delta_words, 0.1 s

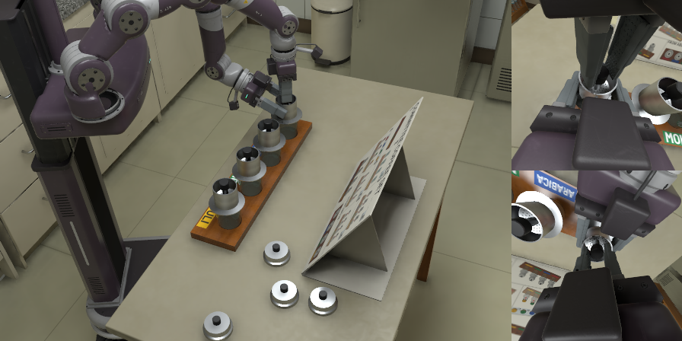R 16 978 1382, -1 100 0, -14 0 99, 27. L 15 1018 1382, 84 44 -33, -37 0 -93, 59. Base. Camera 1137, -5 67 74, 100 7 0

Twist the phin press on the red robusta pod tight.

R right 0 close 15 L right 0 tipaway 0 close 8 B500500500
